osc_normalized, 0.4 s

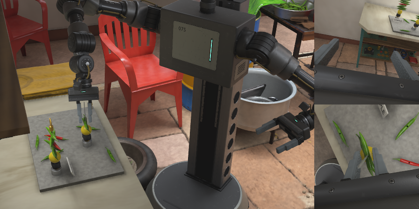R 603 -181 133, 30 29 -91, 71 -71 0, 24. L 397 459 197, 80 -52 -30, -55 -83 -5, 110. Camera 1588 829 1040, -70 -49 -52, -58 81 2

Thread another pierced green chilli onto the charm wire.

[0.043, 0.031, 0.087, -0.016, 0.035, -0.207, 0.56, 0.000, 0.000, 0.000, 0.000, 0.000, 0.000, -1.00]
